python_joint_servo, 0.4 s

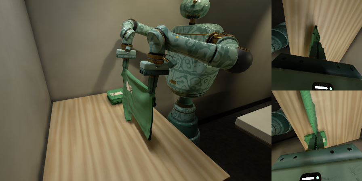R joints 115 18 -108 90 -103 91 -44, 496 -59 312, 10 0 -99, 99 -7 10, 4. L joints 86 50 -69 93 126 -125 -10, 520 298 314, 10 -1 -100, 99 -8 10, 4. Torso joints 392. Base. Camera 824 774 560, -40 -82 -40, -90 43 0
right.servo_j([2.001, 0.315, -1.891, 1.579, -1.801, 1.586, -0.774])
right.gripper.move(0.004)
left.servo_j([1.504, 0.866, -1.199, 1.619, 2.192, -2.187, -0.169])
left.gripper.move(0.004)
torso.move(0.392)
base.move(0.000, 0.000, 0.000)

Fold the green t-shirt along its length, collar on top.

right.servo_j([1.972, 0.297, -1.910, 1.535, -1.828, 1.555, -0.781])
right.gripper.move(0.000)
left.servo_j([1.449, 0.835, -1.168, 1.572, 2.095, -2.128, -0.235])
left.gripper.move(0.005)
